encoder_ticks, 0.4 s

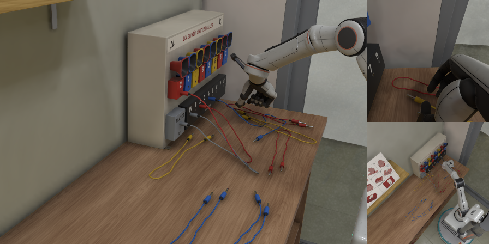R joints 30 39 82 -68 47 117, 691 -485 47, 45 -17 -88, -35 -94 0, 11, tips 24 43 155, 25 90 156, 9 61 105, -14 57 93, -30 56 84. Torso joints 425. Base. Camera 173 1243 684, 39 -84 -37, -90 -43 4
2385,2494,2978,1270,2580,3383,11,24,43,155,25,90,156,9,61,105,-14,57,93,-30,56,84,425,0,0,2048

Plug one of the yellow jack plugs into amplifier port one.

2373,2566,2904,1255,2643,3412,11,25,44,154,25,90,156,9,61,106,-14,57,93,-30,55,85,425,0,0,2048
